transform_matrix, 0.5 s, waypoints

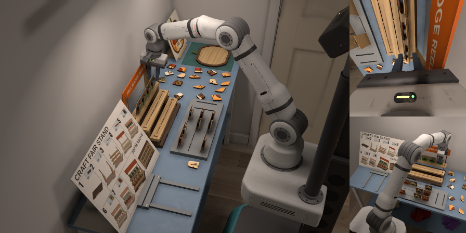R 685 -136 975, 8 0 -100, 99 13 8, 26. Camera 1 1181 2010, 31 -69 -65, -92 -40 -1
matrix: -0.125 0.989 0.079 0.685 0.992 0.126 -0.003 -0.136 -0.013 0.078 -0.997 0.975; gripper: 0.026

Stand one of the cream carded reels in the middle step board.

matrix: -0.125 0.989 0.080 0.655 0.992 0.126 -0.003 -0.119 -0.013 0.079 -0.997 1.004
